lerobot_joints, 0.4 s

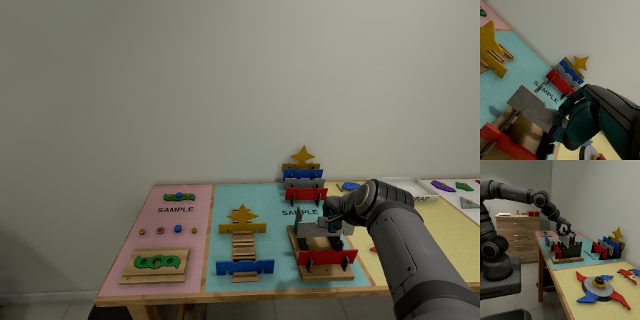R joints 20 -25 0 122 14 43 -20, 401 -78 124, 9 0 -100, 99 -11 9, 0, tips 15 32 90, 16 44 92, 6 38 53. Torso joints 381. Base. Camera 29 155 529, 87 -4 -50, -4 -100 0
{"j1.pos": 20.2, "j2.pos": -25.1, "j3.pos": 0.1, "j4.pos": 121.7, "j5.pos": 14.3, "j6.pos": 43.2, "j7.pos": -20.5, "grip.pos": 0, "thumb_x.pos": 14.6, "thumb_y.pos": 32.1, "thumb_z.pos": 90.4, "index_x.pos": 16.1, "index_y.pos": 44.3, "index_z.pos": 92.0, "middle_x.pos": 5.7, "middle_y.pos": 37.9, "middle_z.pos": 52.7, "t1.pos": 381.1, "forward.pos": 0.0, "left.pos": 0.0, "turn_left.pos": 0.0}

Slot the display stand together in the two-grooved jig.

{"j1.pos": 20.2, "j2.pos": -25.4, "j3.pos": -0.2, "j4.pos": 123.4, "j5.pos": 14.8, "j6.pos": 41.1, "j7.pos": -20.7, "grip.pos": 0, "thumb_x.pos": 16.9, "thumb_y.pos": 47.5, "thumb_z.pos": 80.0, "index_x.pos": 18.8, "index_y.pos": 29.7, "index_z.pos": 81.6, "middle_x.pos": 5.7, "middle_y.pos": 37.4, "middle_z.pos": 53.3, "t1.pos": 381.1, "forward.pos": -0.1, "left.pos": 0.0, "turn_left.pos": 0.0}
